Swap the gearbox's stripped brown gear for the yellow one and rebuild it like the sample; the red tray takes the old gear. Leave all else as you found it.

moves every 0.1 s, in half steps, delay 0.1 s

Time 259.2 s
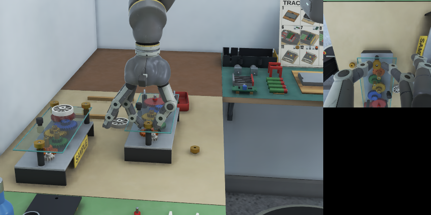C522 R492622532500600500407500536020t500476675i530599674m500520678r470596675e556480551

R500498500500610500500
R500500500500610500500
R500500500500610500500
R501500498502610501500
R501500498502610501500
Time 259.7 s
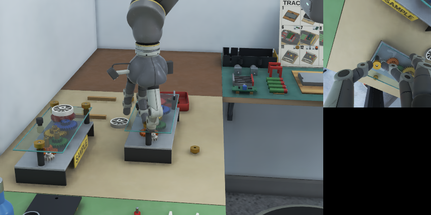C522 R493622532500600500476500597020t500477675i530596676m500520678r470595676e562483542

R500500500500610500500
R502500501500610500500i500499500m500488496
R500500500500604500500
R500500500500564500500
hold
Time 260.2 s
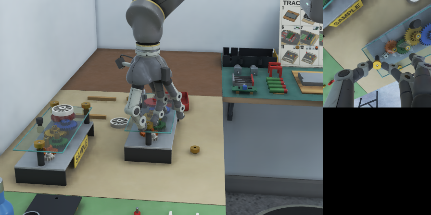C522 R493622532500600500569500572020t500477675i530595676m500521678r470594676e568490532

hold
hold
R500498500501496503500t500503499m500494498
R500498500499484502500t500499500m500499500
R500500500500444500500t500498500m500501500
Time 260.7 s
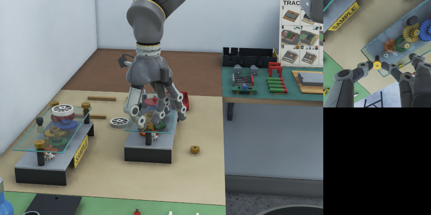C522 R493622532500600500569500572021t500477675i530595676m500521678r470594676e569490531

R500500500500406500500t500497500m500502500
R499500502500390500500m500502500
R499500502500386500500
R500500500500386500500i500504498m500502500r500504498
R500500500500386500500i500508496r500509496
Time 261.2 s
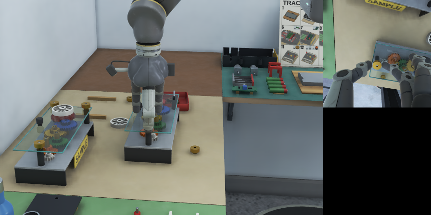C522 R492622532500600500483500599026t500474675i530595676m500523678r470594676e564484539

R500498500500386500500i500514492m500502500r500514493
R500500500500386500500i500514492r500514492
R500500500501388498500i500514491r500516490
R500498500501388498500t500499501i500512492r500514490
R500500500500386500500i500510493r500511492
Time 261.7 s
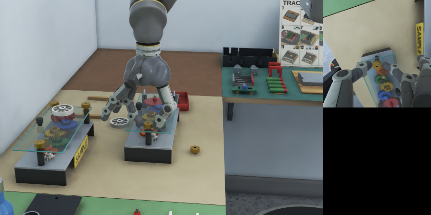C522 R492622532500600500405500530028t500474675i530612666m500525678r470614665e557480550

R502500501500388500500i500508494r500506495
R502500501500388500500i500506495r500504496
R499500502500388500500r500502498
R499500502501388498500i500503498r500504496e481502534
R500500500501386498500r500503497
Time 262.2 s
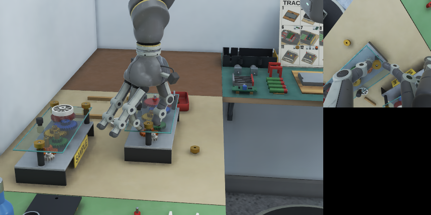C522 R492622532500600500438500422029t500473676i530624658m500525678r470620661e550479563

R501500498500386500500r500503497
R500500500500388500500r500503497
R501500503500388500500r500503497
R499500502500388500500r500503497
R502500501500390500500
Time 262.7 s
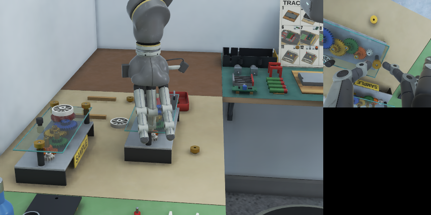C522 R493622532500600500532500405029t500473676i530624657m500525678r470619662e546480572

R500500500500396500500r500503497
R500500500500434500500r500503497
R500500500500478500500
hold
Rr500506495
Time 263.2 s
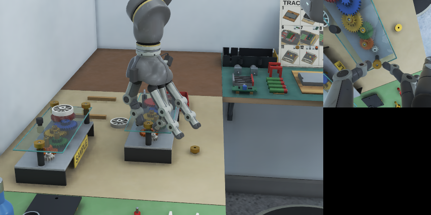C522 R493622532500600500581500441029t500473676i530624657m500525678r470615665e543482578

Rt500504500m500496500r500509492
R500500500500502500500t500506500m500494500
R500500500500506500500
R502500501500518500500t500501500m500494500
R502500501500536500500t500503499m500496499
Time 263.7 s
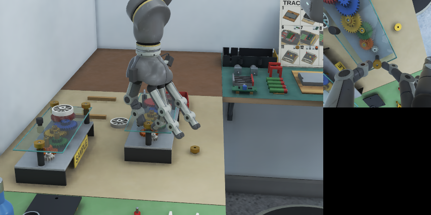C522 R493622532500600500577500436022t500476677i530624657m500521679r470619662e543481578

R500500500500566500500t500506498i500498502m500492497r500503497
R500500500500594500500t500510496i500493506m500489495r500498501
R500500500498608499500i500492507m500488495r500495504
R500500500498612499500t500510497i500491507m500488496r500494505
R500500500500612500500i500492506m500488496r500496503
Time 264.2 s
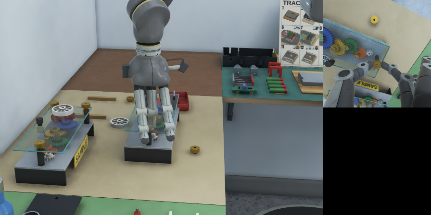C522 R493622532500600500511500401020t500477676i530618663m500520678r470613667e545480572

R501500498500610500500i500492506r500497502e521496455
R501500498500610500500i500492505r500497502
R501500498500610500500
R500500500500610500500i500497502r500498501
R500500500500610500500i500495503r500498501
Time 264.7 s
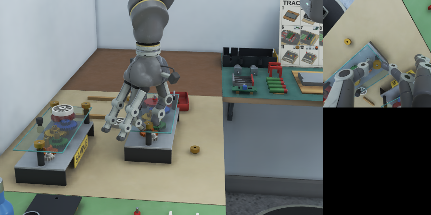C522 R493622532500600500418500443020t500477676i530606671m500520678r470609670e551479561

R500500500500610500500i500494503r500498501
R500500500499610502500i500497502r500496502
R500500500499612502500i500497501r500496502
R500500500500612500500i500497501m500487495r500496502
R500500500500610500500i500498501r500495502
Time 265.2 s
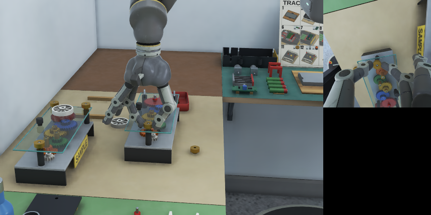C522 R493622532500600500411500545020t500477676i530602674m500521678r470603673e556480551

R500500500500610500500i500497501r500495502
R500500500500610500500i500496502r500495502
R500500500502610501500i500497501r500495502
R502498501502610501500i500497501
R502498501499610502500
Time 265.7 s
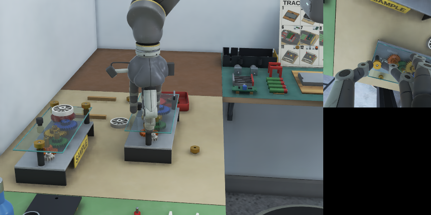C522 R493622532500600500496500600020t500478676i530597676m500521678r470596675e563484540

R500500500499610502500
R500500500500606500500
R503498499500568500500
hold
R500500500500502500500
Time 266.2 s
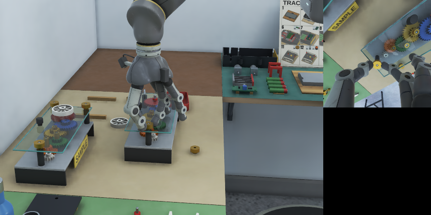C522 R493622532500600500572500569020t500477676i530595676m500521678r470595676e569490531

hold
Rt500507498m500489497
R500498500500494500500t500503499m500496499
R500498500500486500500t500499500m500501500
R502500501500450500500t500498500m500502500
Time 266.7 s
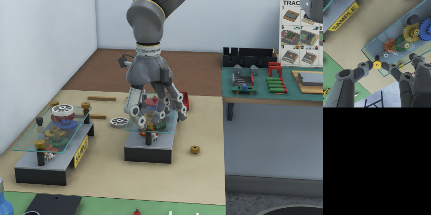C522 R493622532500600500570500572021t500477676i530595676m500521679r470595676e569490531

R502500501500408500500t500496500m500503500
R499500502500388500500t500496500m500503500
R497500501500386500500
R500500500500386500500i500504498r500504498e477482534
R500500500500386500500m500501500
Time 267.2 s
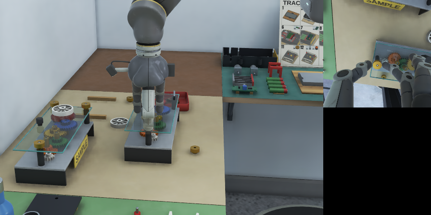C522 R493622532500600500486500599029t500473676i530595676m500525678r470595676e564485539

R499500502500386500500i500508496r500508496
R499500502500386500500i500507496r500508496
R500500500501386498500i500513492r500513493
R500500504501386498500t500502499i500511493r500511493
R504502517501386498500r500508495
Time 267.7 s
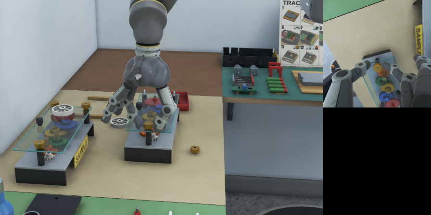C522 R492622529499600500405499532032t500470677i530607670m500525678r470607670e557480549

R503500531503386499500t500503499i500504498
R500500545504384500500t500501499
R496498533501384498500
R499500504501384498500i500501499r500501499
R504502489502384501500i500506496r500506496
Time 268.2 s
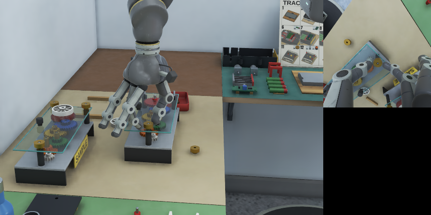C522 R492622533500600500436500423029t500474675i530613666m500526678r470613666e549479564

R505500493500384500500t500499501i500509493r500509493
R502498501500386500500r500508494
R499500502500386500500
R503502499500386500500i500503497r500503497
R501500503500390500500i500503498r500502498
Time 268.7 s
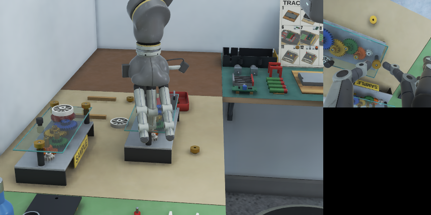C522 R493622531500600500531500405030t500472676i530622659m500526678r470622659e546480572

R499500504500394500500
R497500501500430500500
R500500500500474500500r500501499
hold
hold
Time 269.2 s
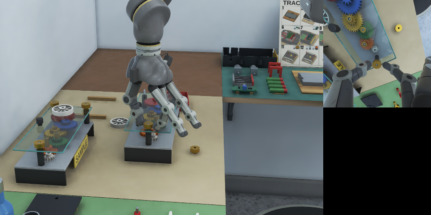C522 R493622532500600500582500443030t500472676i530624657m500526678r470624657e543482579

R500500500500504500500t500504500m500497500
R500500500500508500500t500506500m500494500
R500500500500520500500e506496485
R500500500500538500500t500501500m500494500
R503500499500570500500t500502499m500498499
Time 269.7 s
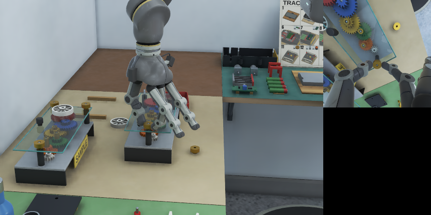C522 R493622532500600500575500434022t500476677i530624657m500522679r470624657e543481578

R502500501500598500500t500505498i500499501m500494498r500498502
R500500500500608500500t500509497i500495504m500490496r500495505
R500500500500610500500t500510497i500492506m500488496r500493506
R500500500500610500500i500492506r500492506
R500500500500610500500i500492506m500488496r500492506
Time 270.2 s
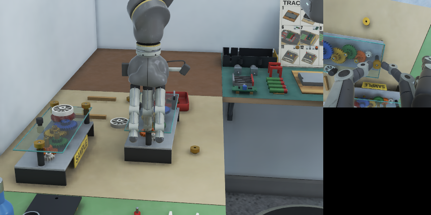C522 R493622532500600500489500401020t500477676i530618662m500520678r470619662e547479569

R500500500500610500500i500492505r500492506
R500500500500610500500i500492505r500492505
R500500500500612500500i500492505r500492505
R500500500500612500500i500492505r500492505
R500500500499610502500i500492505r500492505
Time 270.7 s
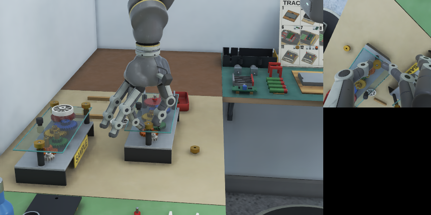C522 R493622532500600501404501472020t500477676i530606670m500520678r470606670e553479557

R500500500499610502500i500492504r500492505
R500500500500610500500i500491504r500493503
R500500500500610500500
R500500500500610500500
R500500500499610502500r500497501
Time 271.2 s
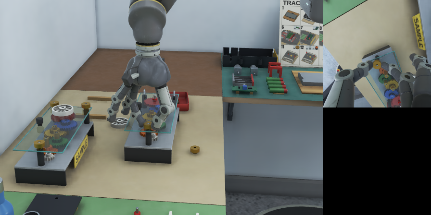C522 R493622532501600500429500571021t500477676i530595676m500521678r470597675e559481547

R500500500499612502500
R502500501500612500500e530520454
R502500501500610500500
R500500500500610500500
R502500501500610500500
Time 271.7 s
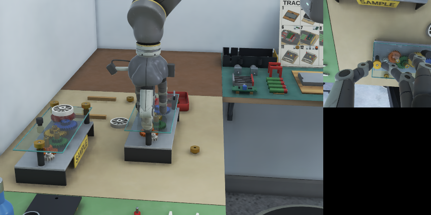C522 R493622532500600500528500596020t500477676i530595676m500521678r470595676e566487536

R502500501500602500500
R500500500502564501500
R499500502502522501500
R499500502
hold
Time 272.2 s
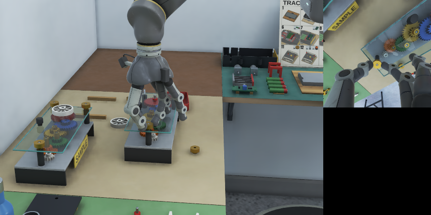C522 R493622532500600500571500571020t500477676i530595676m500521678r470595676e570490531

Rt500506498m500490497
Rt500502499m500497499
R499498502t500499500m500501500
Rt500498500m500502500
R500494500t500497500m500503500
R502480501500498500500t500496500m500504500
R506464502500492500500t500495500i500513493m500504500r500514493
R522454508500478500500t500497500i500520489r500517491
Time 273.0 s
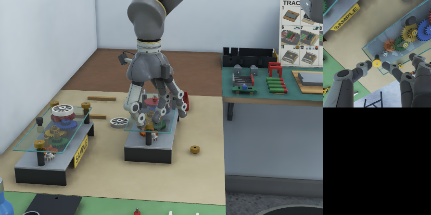C522 R493619532499600500569500572028t500473676i530595676m500525679r470595676e570489531

R545454517501464498500i500518490r500521488
R571488526501456498500i500517488r500518488
R591526532500456500500i500511491r500513490
R594552535500458500500i500509493r500508493
R588562533501458498500
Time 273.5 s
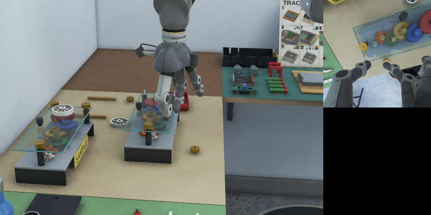C522 R513619539499600500536501593032t500471676i530621659m500527679r470622659e575472536

R569578526501458498500i500503498
R547586517500462500500
R524578509500478500500
R507558503
R502530501
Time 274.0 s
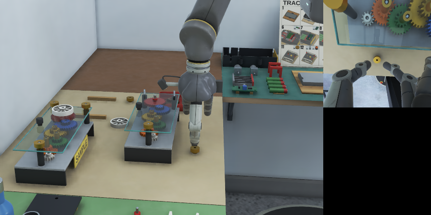C522 R524638543500600500509500600032t500471676i530624657m500527679r470624657e567478540

hold
hold
hold
R500500500
R500506500
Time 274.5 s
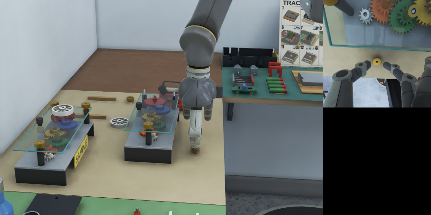C522 R524640543499600500510500600032t500471676i530624657m500527679r470624657e565481540

R502518501
R502524501
R500522500
R498514499
hold
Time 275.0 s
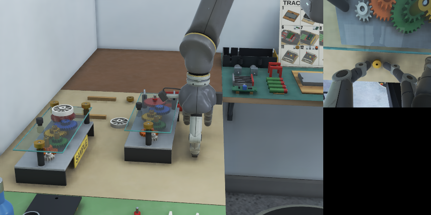C522 R524645543500600500510500600032t500471676i530624657m500527679r470624657e563485540

hold
R501502503t500505500m500495500
Rt500506500m500494500
hold
R500502500t500506500m500494500
Rt500503500m500498500
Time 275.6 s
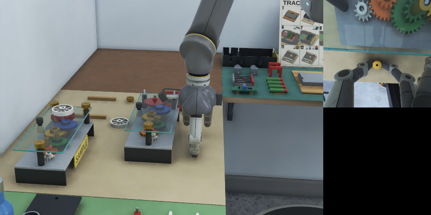C522 R524645543499600500510500600023t500475676i530624657m500522679r470624657e562485540

Rt500503499i500499501m500494498r500499501
Rt500506497i500494505m500490496r500494505
Rt500508497i500493506m500487495r500493506
R500496500i500492506r500492506
R502490501i500492506m500487496r500492506
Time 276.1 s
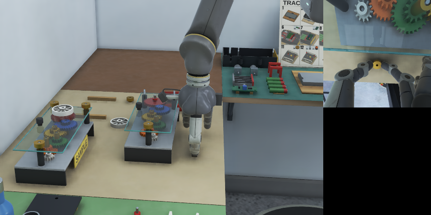C522 R524645543500600500510500600020t500477676i530619662m500520678r470619662e562485540

R500484500i500492506r500492506
R500482500i500492505r500492505
R500488500t500508497i500492505r500492505
Ri500492505r500492505
Ri500492505r500492505
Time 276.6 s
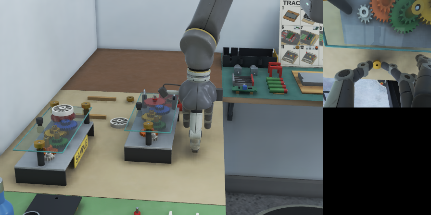C522 R524642543499600500510500599020t500477676i530607670m500520678r470607670e564482540

Ri500492505r500492505
R500494500
R500468500i500496502r500495502
R500436500
R500410500
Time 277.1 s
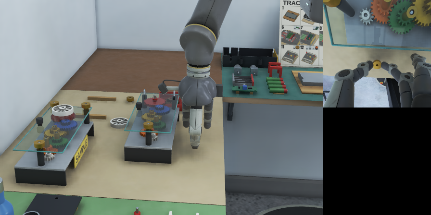C522 R524635543499600500510500600020t500477676i530598675m500520678r470597676e567476540

R499400504501492498500i500498500m500487495r500498501
R496420516501458498500
R493448531501420498500i500497501
R486474548503402499500
R483488558501398498500
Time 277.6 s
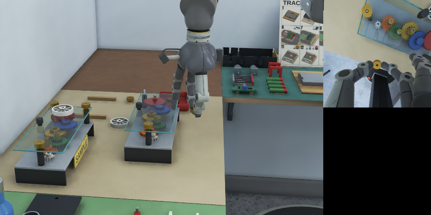C522 R522616550499600500460500592020t500477676i530595676m500520678r470595676e571461550

R485494558501398498500
R484494560500398500500
R484496560498398499500
R483496562499400497500
R483494562500400500500
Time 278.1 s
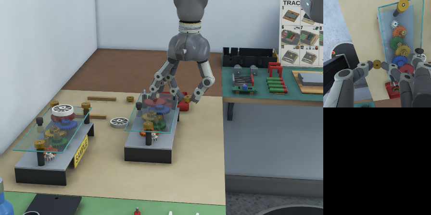C522 R519615564500600500403500526020t500477676i530594676m500520678r470595677e562458568

R484494560500398500500
R485496558500400500500
R482496560500400500500
R483496562500398500500
R484496560500398500500
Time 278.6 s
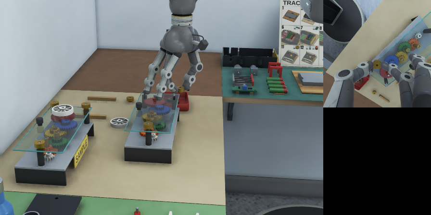C522 R514614581500600500425500434020t500477676i530594676m500520678r470595677e556456590

R485500556500400500500
R488506551500402500500
R491516535500410500500
R494524517500426500500
R498518506502458501500
